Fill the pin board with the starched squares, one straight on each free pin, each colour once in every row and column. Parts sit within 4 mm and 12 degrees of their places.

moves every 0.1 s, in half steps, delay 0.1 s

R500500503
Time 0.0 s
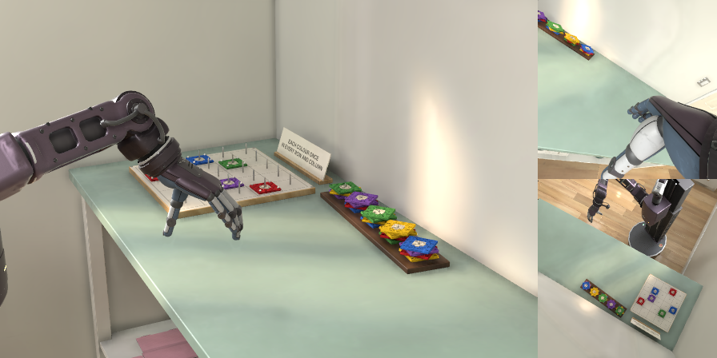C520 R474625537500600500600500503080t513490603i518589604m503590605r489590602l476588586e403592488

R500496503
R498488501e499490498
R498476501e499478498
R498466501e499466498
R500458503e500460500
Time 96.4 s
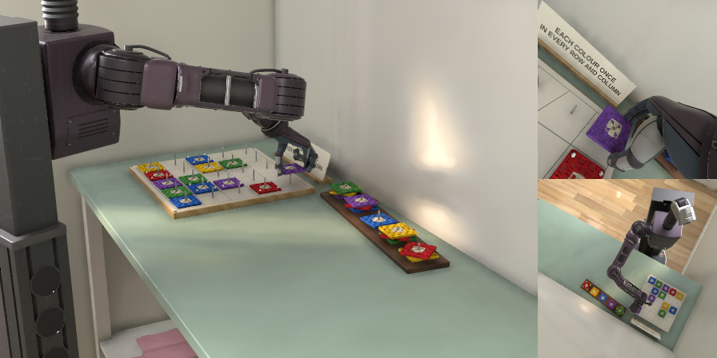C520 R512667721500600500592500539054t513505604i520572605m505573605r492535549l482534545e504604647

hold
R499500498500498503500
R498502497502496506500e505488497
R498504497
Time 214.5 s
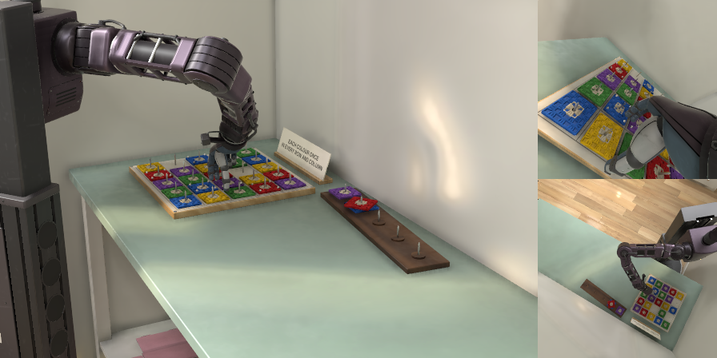C520 R469666705498600498461501592069t513498604i520580605m506580605r491535553l482534546e472584633

R517480503500514500500l500500501
R527484503500524500500l500500501e488500484
R534486503500530500500r500500501l500500501
R540490504500534500500
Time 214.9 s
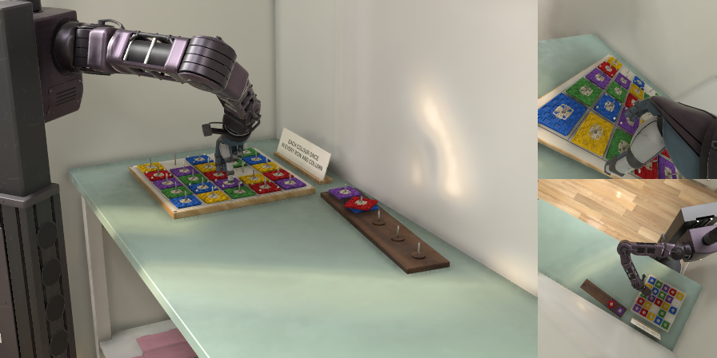C520 R475662705497600498475501597069t513498604i520580605m506580605r491535554l481534548e470584630

R544496503500538500500r500499501l501500501
R544500503500540500500
R543500502502540499500
R543500499500538497500
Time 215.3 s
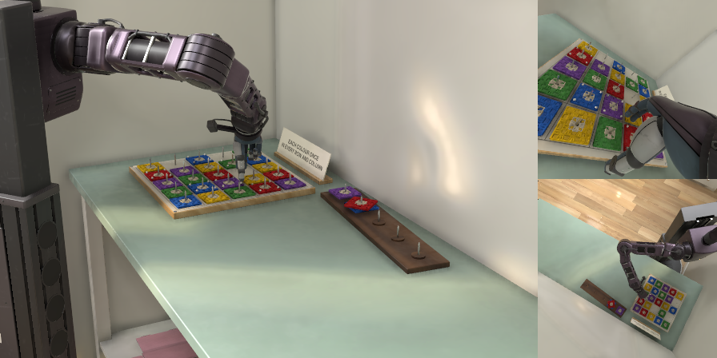C520 R484662705497600500503501600069t513498604i520580605m506580605r491534555l482534549e470582630

R545498498499538498500l500499501
R543498499500538500500
R542500497500540500500
R541500496499540498500
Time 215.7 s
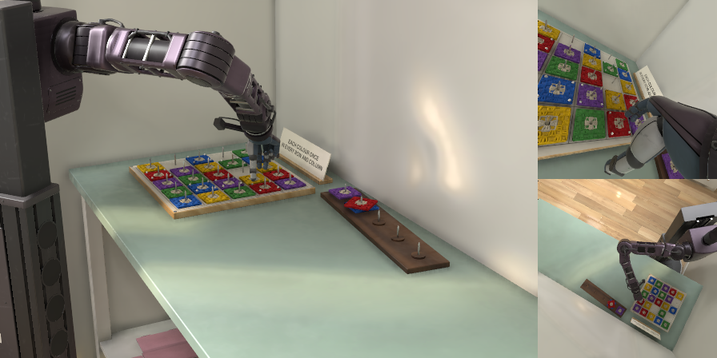C520 R493662704497600500530501595069t513498604i520580605m506580605r491534555l482533550e470582630

R541500496499540498500e497524495
R541498496500538497500
R543498494502540499500
R541498493500540500500
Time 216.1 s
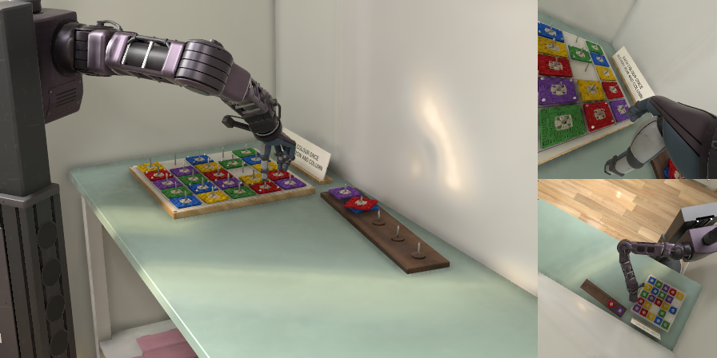C520 R503662703498600501556500583069t513498604i520580605m506580605r491534555l482533550e469586629

R541500493499538498500
R542500490499538498500
R541500488500538500500
R539500490500538500500
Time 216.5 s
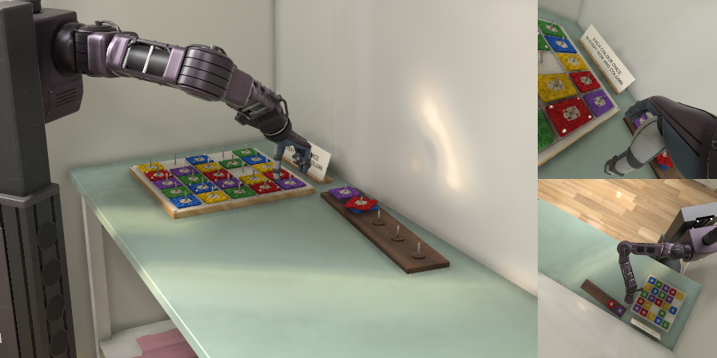C520 R512662701498600501576500564069t513498604i520580605m506580605r491534555l482533550e470589629

R541498488499540498500
R541498488499540498500
R540500487499538498500
R538500485499538498500e509508513
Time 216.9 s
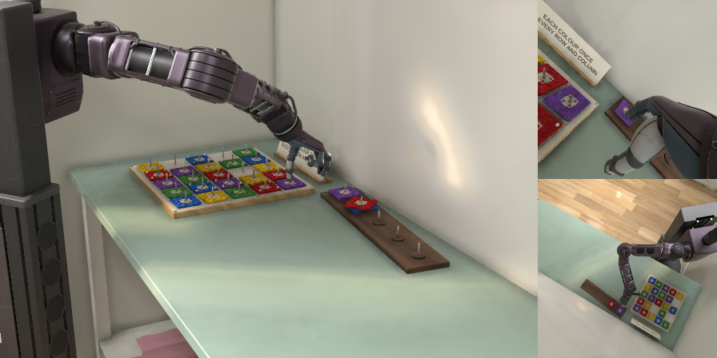C520 R520662698499600501592500540069t513498604i520580605m506580605r491534555l482533550e472590632

R538498485500538500500e510508515
R539498482500538500500e513504518
R539500482499540498500e515500521
R539500482499540498500e516500523
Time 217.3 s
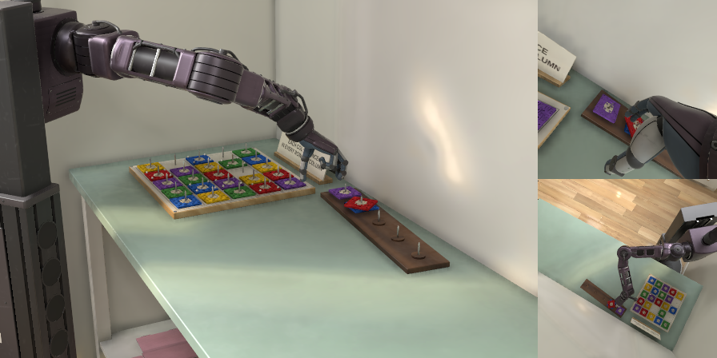C520 R529662694500600501599500513069t513498604i520580605m506580605r491534555l482533550e474591636

R538498481497538500500e515504524
R538498481497538500500e516500526
R537498479500538500500
R535502477500538500500
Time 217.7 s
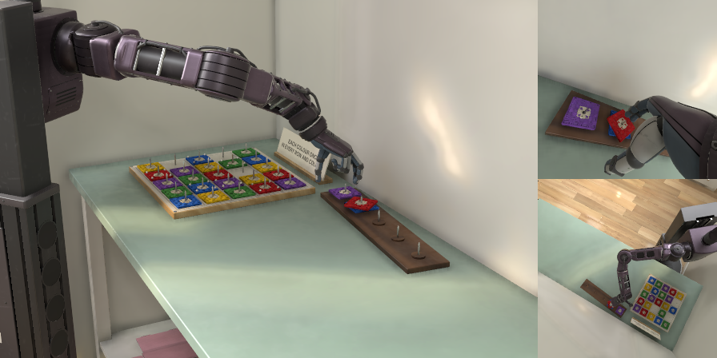C520 R537662689500600501599500485069t513498604i520580605m506580605r491534555l482533550e478591641

R535504477499538498500
R532508480499534498500
R529510482499530498500
R521512485500522500500
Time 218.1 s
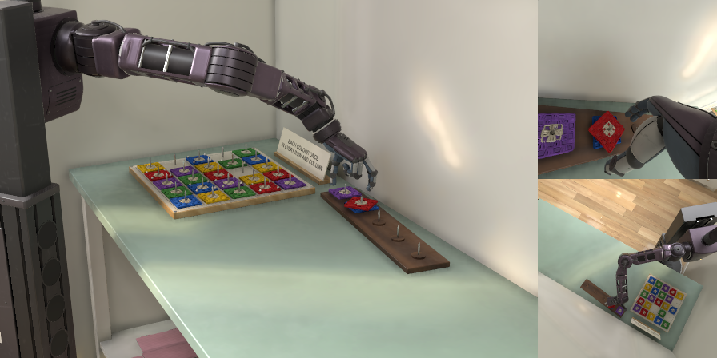C520 R544664684500600500592500461069t513498604i520580605m506580605r491534555l482533550e481590647

R515512490500516500500
R508512494500510500500
R502508499
R498504501
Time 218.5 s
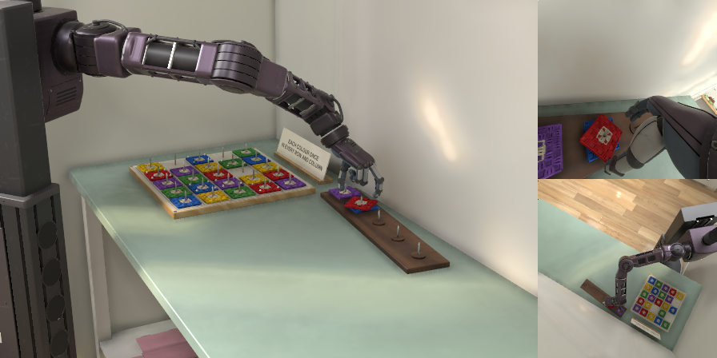C520 R547666683500600501589500454069t513498604i520580605m506580605r491534555l482533550e483590651

hold
hold
R497512500
R497524500
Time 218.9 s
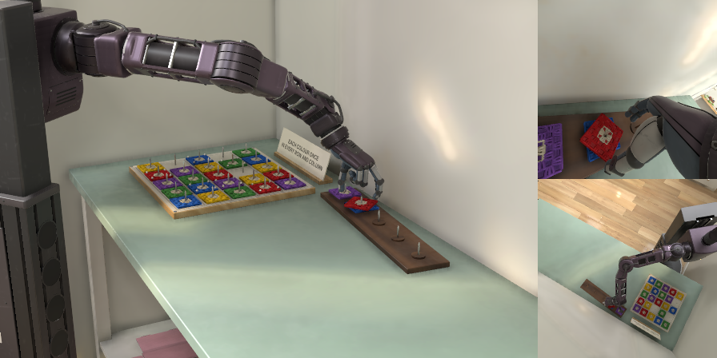C520 R547667683500600501589500454069t513498604i520580605m506580605r491534555l482533550e483590651

R498530501
R498530501
R498522501
R497512500
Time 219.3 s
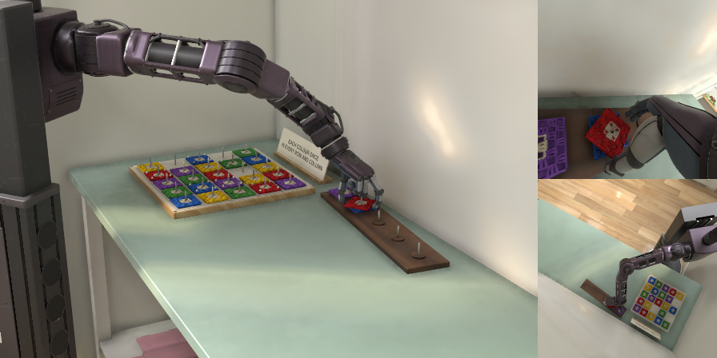C520 R547673683500600500589500454069t513498604i520580605m506580605r491534555l482533550e484591655

R498504501
R498500501
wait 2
Rt500505500i500495500m500495500
hold
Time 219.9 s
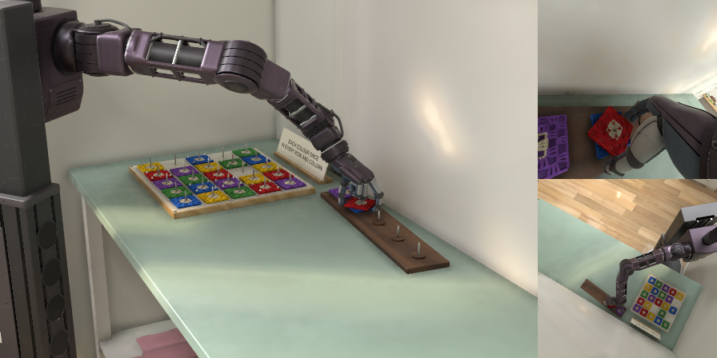C520 R547674683500600500589500454067t513499604i520579605m506579605r491534555l482533550e484591656

Rt500505500i500495500m500495500
Rt500505500i500495500m500495500
Rt500505500i500495500m500495500
Rt500505500i500495500m500495500
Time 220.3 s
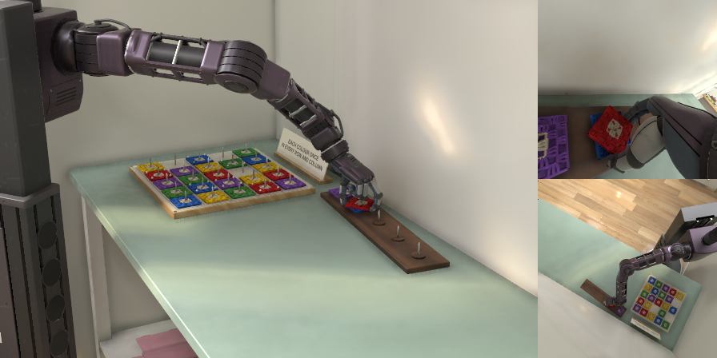C520 R547674683500600501589500454055t513504604i520572605m505573605r491534555l482533550e484591656

Rt500502500i500499500m500499500
Rt500507500i500498500m500498500r500500498l501500499
Rl501500498
Rt500508500i500497500m500497500r500500497
Rl500500498
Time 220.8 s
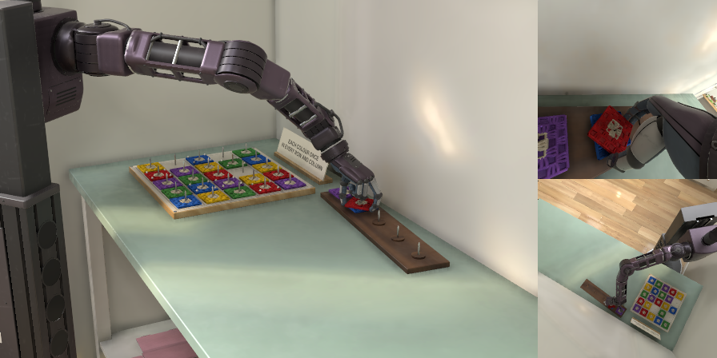C520 R547674683500600501589500454055t513505604i520572605m506573605r491534553l482533548e484591656

hold
Rr500500498l500500498
R497496500
R497490500
R498482501
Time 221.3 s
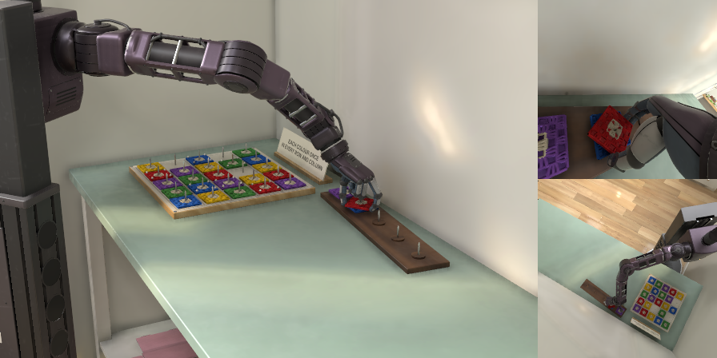C520 R547673683500600501589500454054t513505604i520572605m506573605r492533551l482533546e484591655

R498476501
R497470500
R498464501
R493468505498496501500
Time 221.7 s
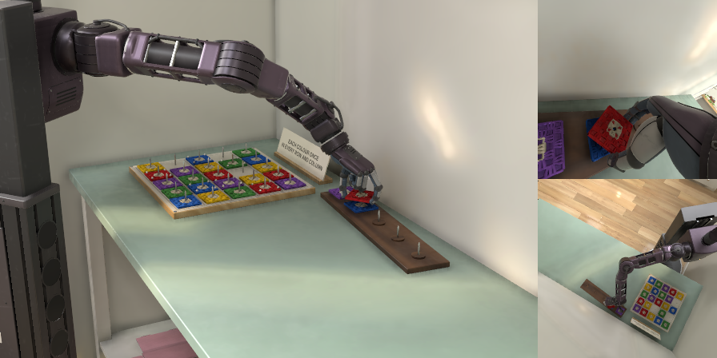C520 R547668683500600501589500454054t513505604i520572605m506573605r492533551l482533546e483590651

R487474509498490501500
R477478516499482498500
R469478522499472498500
R462484529500466500500
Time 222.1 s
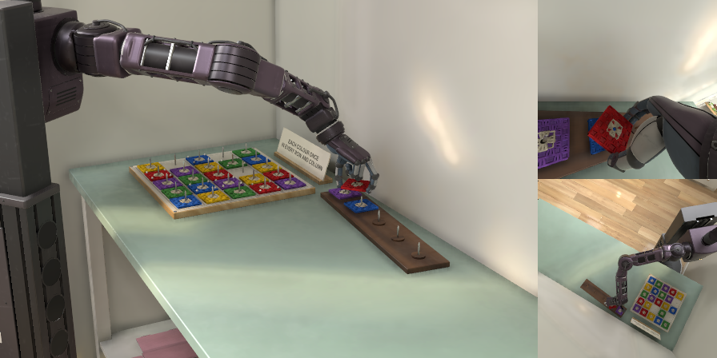C520 R543663686500600499594499465054t513505604i520572605m506573605r492533551l482533546e481590646

R457492533501464502500
R455498534501462502500
R454500535500460500500
R453500533500460500500t501507500m500496499r500501499l500501499
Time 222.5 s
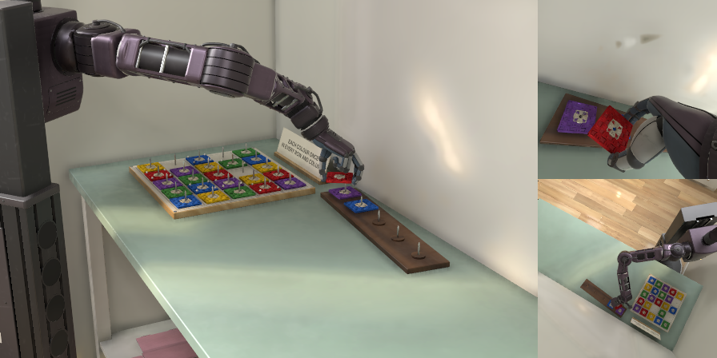C520 R534662693500600500600500492054t513505604i520572605m506573605r492533551l482533546e478590641

R453498533500462500500
R452498536500462500500
R450500537500462500500
R450500537501462502500
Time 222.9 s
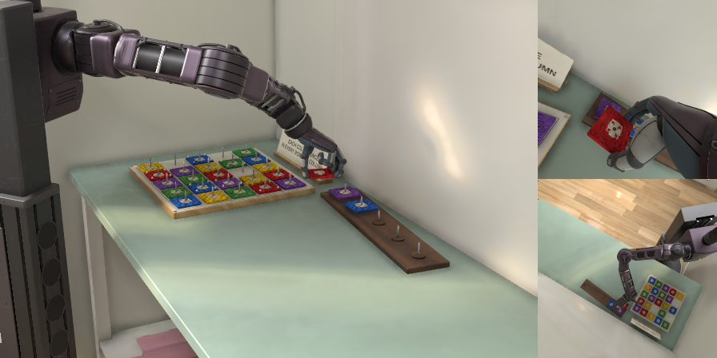C520 R524662700501600499598500520054t513505604i520572605m506572605r492534550l482534545e476590638

R450500537501460502500
R450500537500460500500
R449500539500462500500
R447500540500462500500
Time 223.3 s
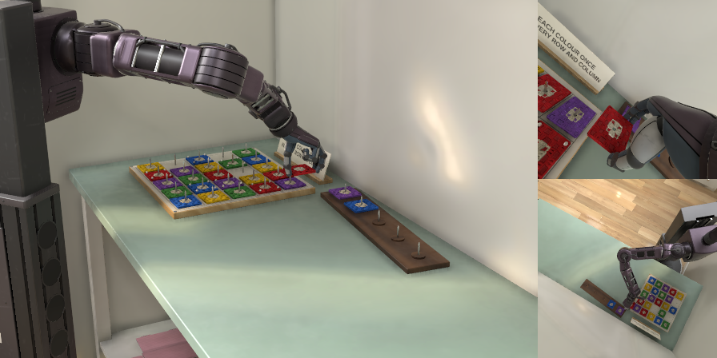C520 R514662708500600500589500547054t513505604i520572605m506572605r492534550l482534545e476589638

R447500540500462500500
R447500540501462502500
R444498542501460502500
R444500542500460500500
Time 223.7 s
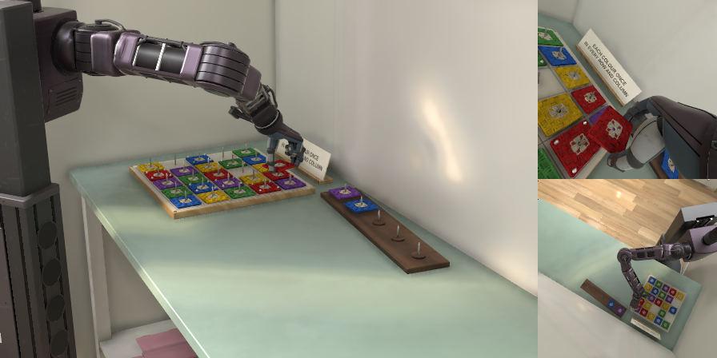C520 R503662716500600500572500570054t513505604i520572605m506572605r492534550l482534545e477589640

R443500545500462500500
R442500546500462500500
R441500544500462500500
R437498547500460500500
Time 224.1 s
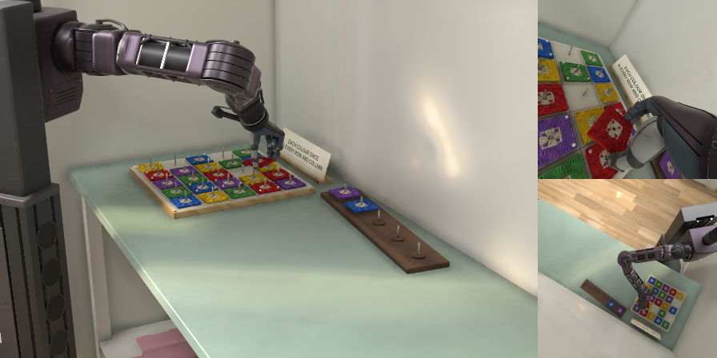C520 R492662725501600500550500587054t513505604i520572605m506572605r492534550l482534545e480589644

R437500547498462501500
R436500548500462503500
R434500549501462502500
R433500550500462500500
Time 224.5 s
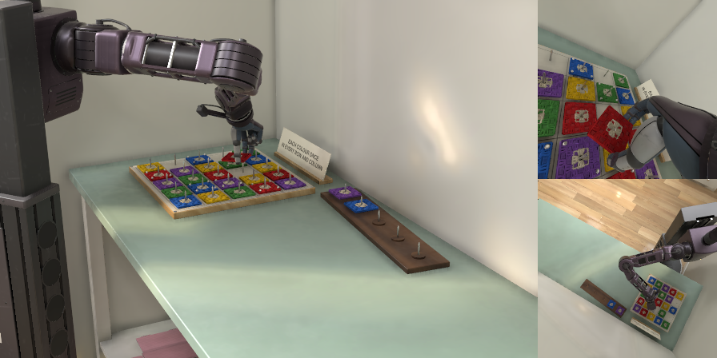C520 R479662735500600500524500597054t513505604i520572605m506572605r492534550l482534545e484590653

R429500552500460500500
R426498555500460500500e520500567
R426498557500462500500e516500574
R424500559500462500500e513500581
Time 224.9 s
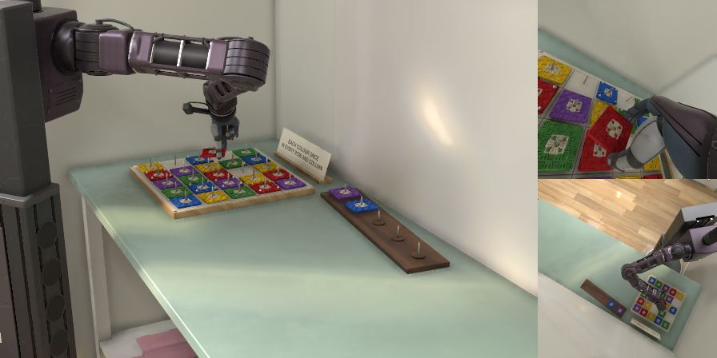C520 R464662747500600500495500600054t513505604i520572605m506572605r492534550l482534545e487590667

R418506560500462500500
R419508559500464500500
R426510555501468502500
R436512545501472502500
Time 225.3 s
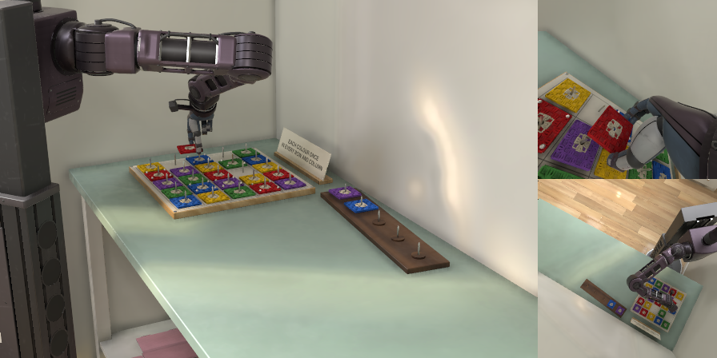C520 R448664759500600500470500595054t513505604i520572605m506572605r492534550l482534545e488592686

R453512533500480500500
R467512523500488500500
R484510512
R491506504503498500500
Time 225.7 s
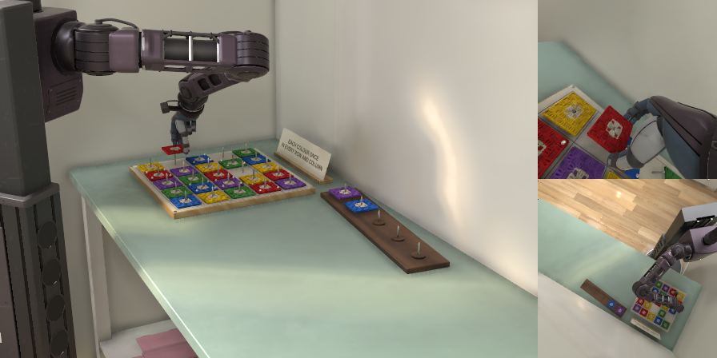C520 R441666765500600499460501592054t513505604i520572605m506572605r492534550l482534545e487594695

R496502501
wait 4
R499500498
hold
hold
hold
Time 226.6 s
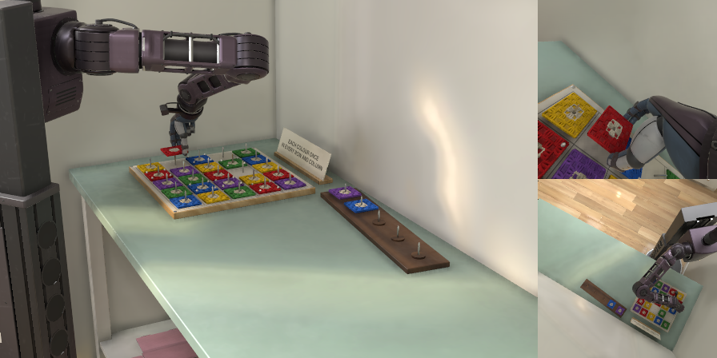C520 R441667765500600501460499592054t513505604i520572605m506572605r492534550l482534545e487594695

R498502501494496502500
R500504503492494503500
R501506504495496503500
R500506500
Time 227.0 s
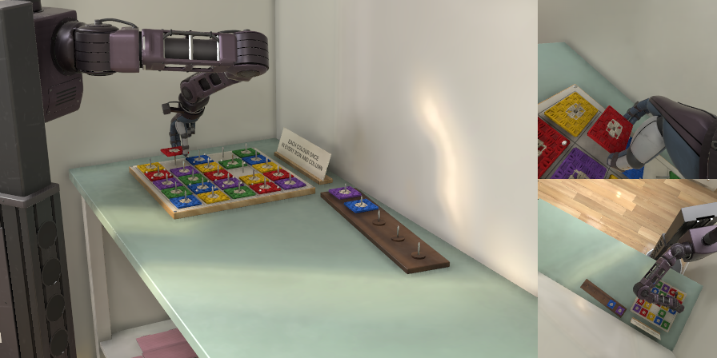C520 R441668765498600497457502590054t513505604i520572605m506572605r492534550l482534545e486593697

R499508498
R497510500
R497510500
R497508500
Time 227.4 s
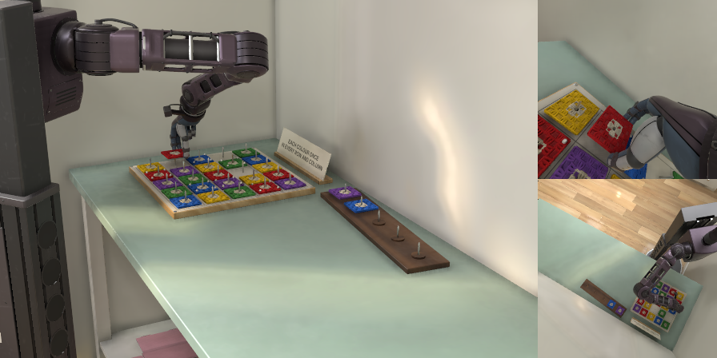C520 R441670765498600497457502590054t513505604i520572605m506572605r492534550l482534545e486594697

hold
hold
hold
R498508501
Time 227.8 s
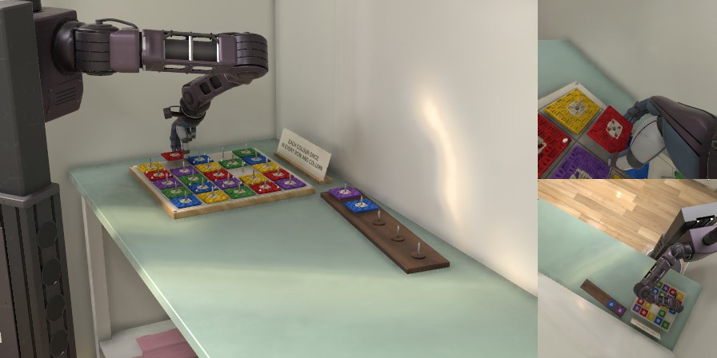C520 R441670765498600497457502590054t513505604i520572605m506572605r492534550l482534545e486594698

R498516501
R498516501
R497510500
hold
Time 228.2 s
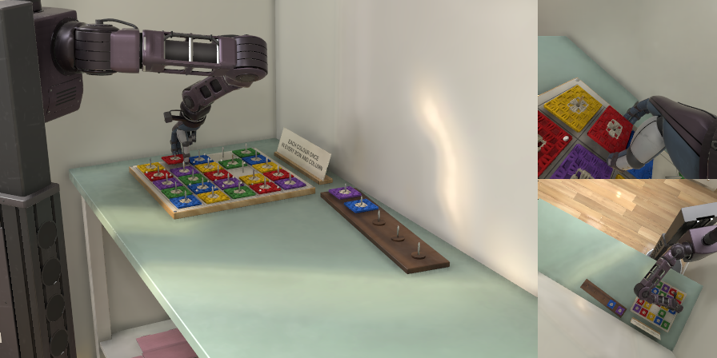C520 R441673765498600497457502590054t513505604i520572605m506572605r492534550l482534545e486596698

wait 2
Rt500503500i500498500m500498500
R498496501t500501500i500499500m500499500e499492506
R498492501t500498500i500502500m500502500
R497490500t500496500i500505500m500505500
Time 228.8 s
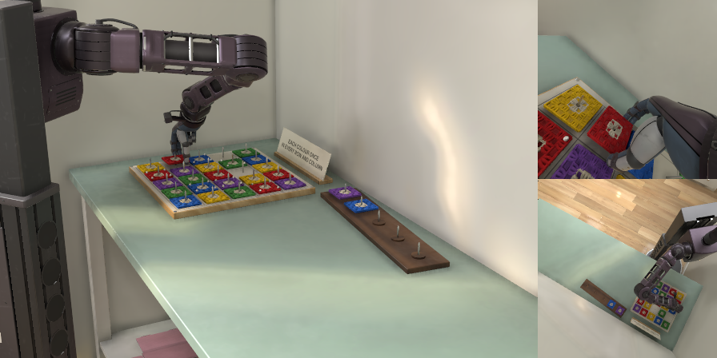C520 R441673765498600497457502590056t513504604i520573605m506573605r492534550l482534545e486595699

R499486498t500493500i500508500m500508500r500500501l500500501
R499478498t500495500i500506500m500506500r500500502l500500502
R497470500i500503500l500500503
R499466498r500500502
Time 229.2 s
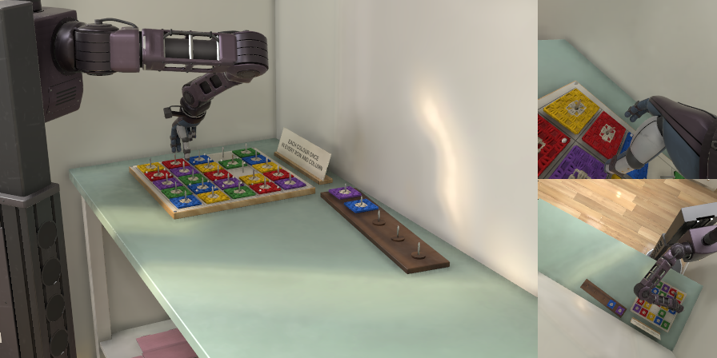C520 R441668765498600497457502590069t513498604i520580605m506580605r492534551l482534547e486593698

R512470489500508500500r500500502
R530478476500514500500t500501500l500500501
R548484461500522500500r500500502l500500501
R563486451500528500500
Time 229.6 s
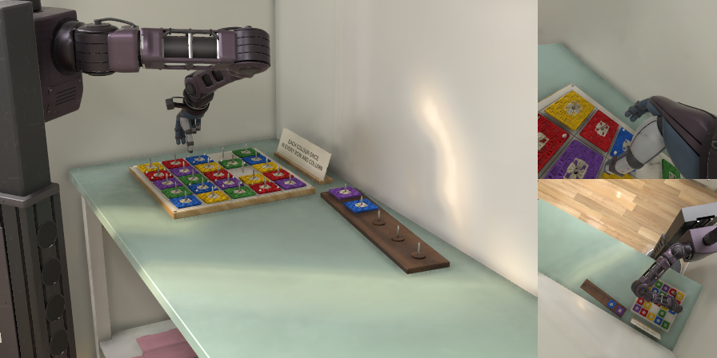C520 R447663761497600497466502594069t513499604i520580605m506580605r492534554l481534548e488590689

R573490444500534497500r500500502
R581496438500538497500
R581500438500538500500l501499502
R581500438500538500500
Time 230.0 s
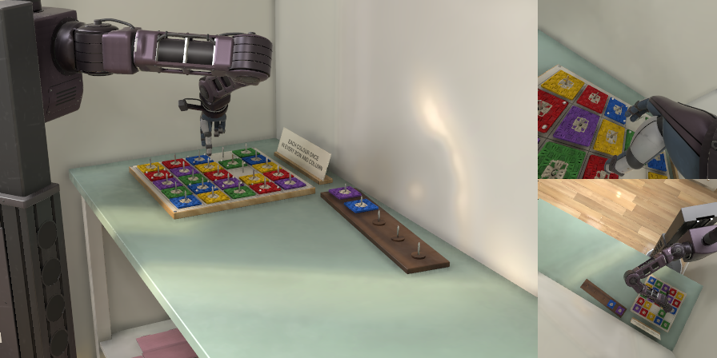C520 R464662748497600499491501600068t513499604i520580605m506580605r492534555l482534549e488590668

R581500438499538498500l501499501
R583500437499536498500
R584500438499536498500
R582498440500538497500
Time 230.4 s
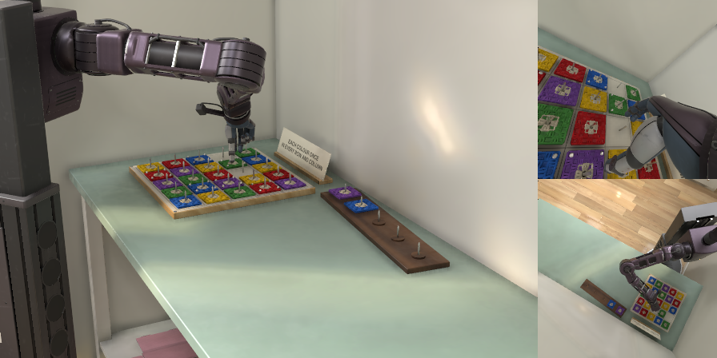C520 R481662735497600499518501598068t513499604i520580605m506580605r492534556l482533550e483589652

R582498440500538497500e472498444
R582500440499538498500e473504448
R582500440500538500500
R581500441499536498500
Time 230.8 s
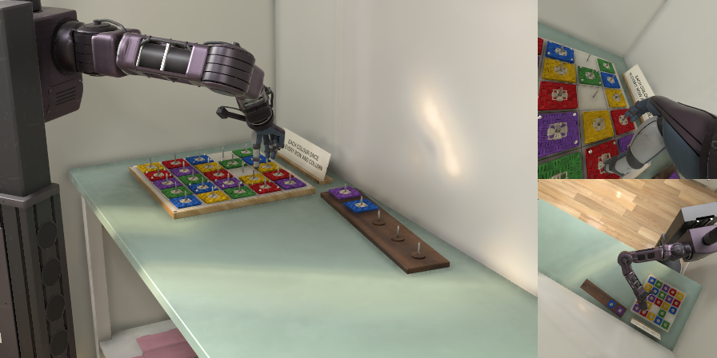C520 R498662722498600500544501590068t513499604i520580605m506580605r492534556l482533550e478590641

R581500438499538498500
R582498440499538498500
R584498438499538498500
R582498440500536497500
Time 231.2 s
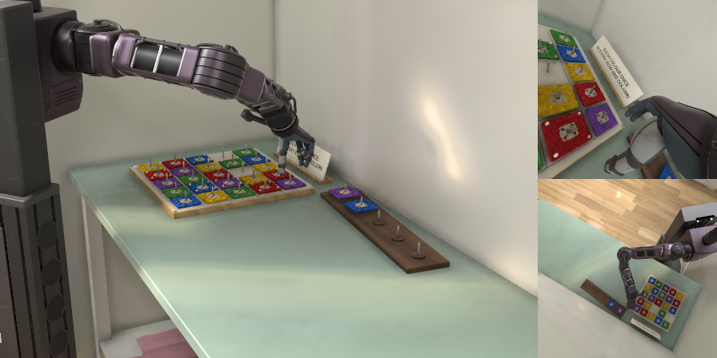C520 R516662708498600500567501574068t513499604i520580605m506580605r492534556l482533550e475589636

R582500440500538497500e497504495
R582500440499538498500e501504502
R584502438499538498500e506504508
R582504440499538498500e508504514
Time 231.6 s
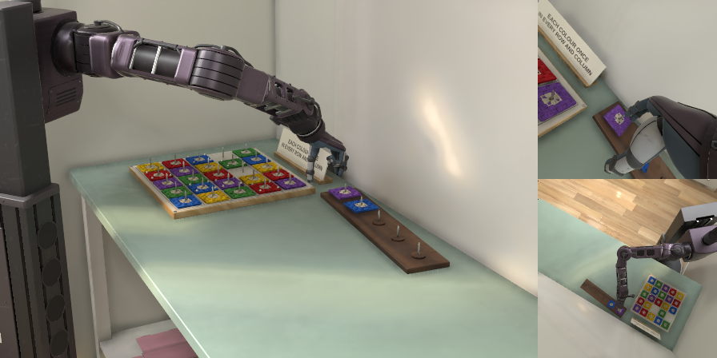C520 R534662695499600501585500553068t513499604i520580605m506580605r492534556l482533550e475589636

R572508446498534497500
R564508455498530497500
R549512465499522498500
R533512477499514498500
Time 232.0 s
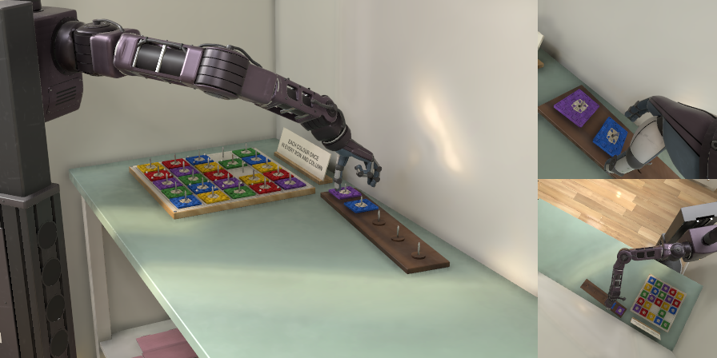C520 R547664685500600501594500534068t513499604i520580605m506580605r492534556l482533550e477590640

R520512486499508498500
R508508494499506498500
R502504499
hold
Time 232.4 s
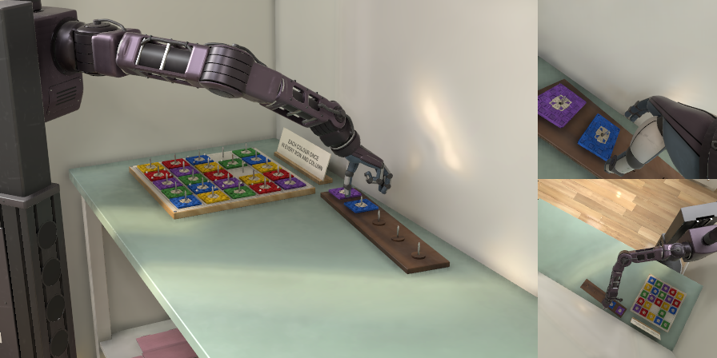C520 R550666682500600500596500530068t513499604i520580605m506580605r492534556l482533550e479590642

hold
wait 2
R497498502
R495498503
hold
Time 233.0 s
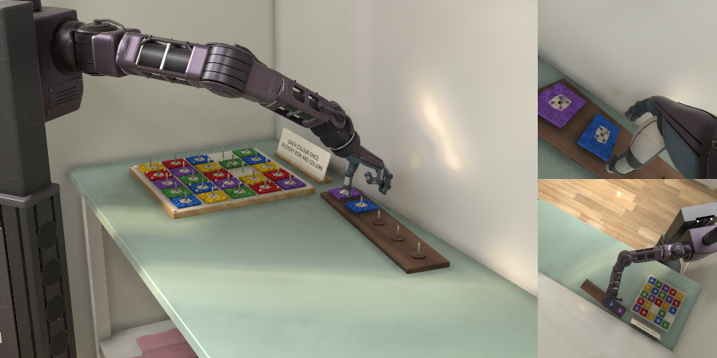C520 R550667682500600500595500530068t513499604i520580605m506580605r492534556l482533550e479590642

hold
hold
R498502504501494502500
R501504504501488502500
R502504503500486500500
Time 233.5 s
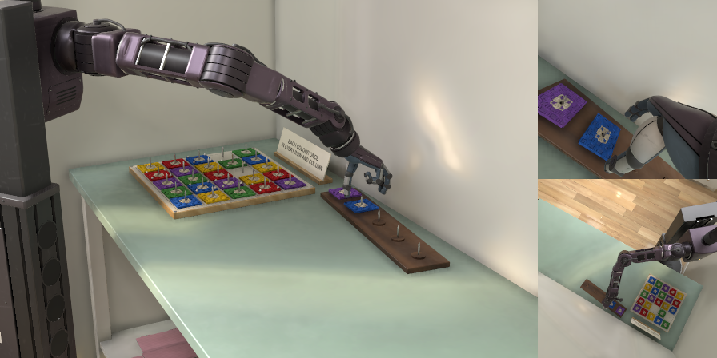C520 R550667683500600500595500532068t513499604i520580605m506580605r492534556l482533550e479590643

R500504503499486498500
R498514501
R497526502
R497532502
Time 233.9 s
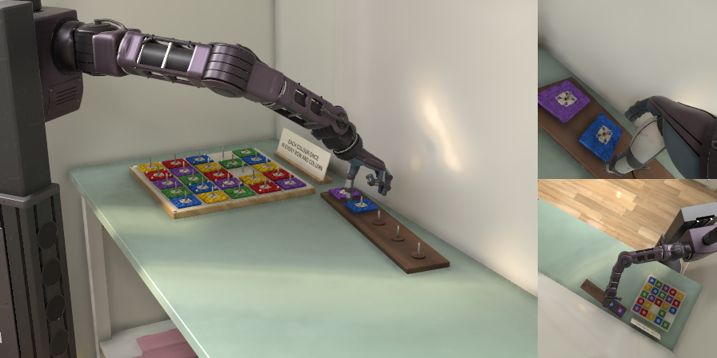C520 R551669683500600500592500539068t513499604i520580605m506580605r492534556l482533550e480590645

R497532502
R498522501500500500500
R497512502
R496504501
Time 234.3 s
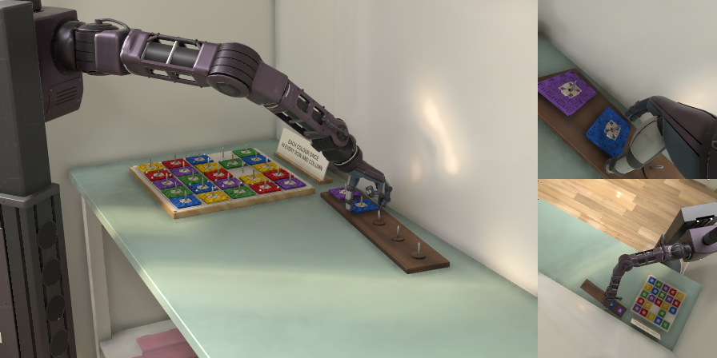C520 R551675683500600500592500539068t513499604i520580605m506580605r492534556l482533550e482591649

hold
hold
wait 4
R495498503
hold
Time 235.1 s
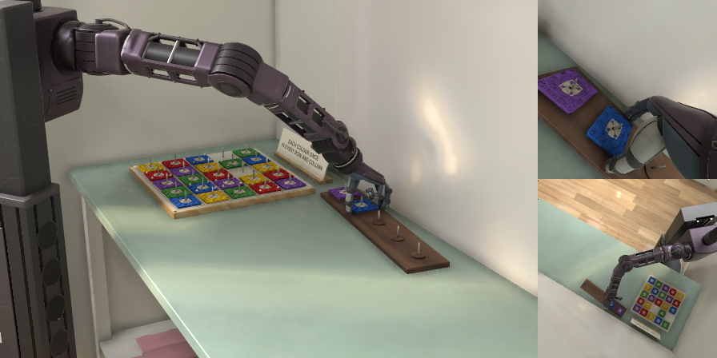C520 R551676683500600500592500539068t513499604i520580605m506580605r492534556l482533550e482591650

hold
hold
Rt499506500i500495500m500495500
hold
Rt500506500i500495500m500495500
